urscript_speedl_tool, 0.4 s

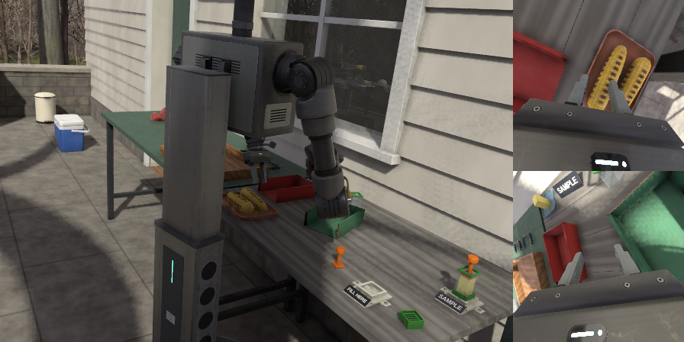R 299 592 1705, 20 79 58, 48 44 -76, 57. L 71 622 1777, 22 90 -38, -72 -11 -69, 38. Base. Camera 724, 3 31 95, 100 -9 0

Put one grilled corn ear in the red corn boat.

speedl(in_tool([0.000, 0.000, 0.000, 0.00, 0.00, 0.00]), a=5) # right
rq_move(123) # right
speedl(in_tool([-0.038, 0.060, 0.013, 0.01, -0.15, 0.51]), a=5) # left
rq_move(123) # left
set_base([0.000, 0.000, 0.000])
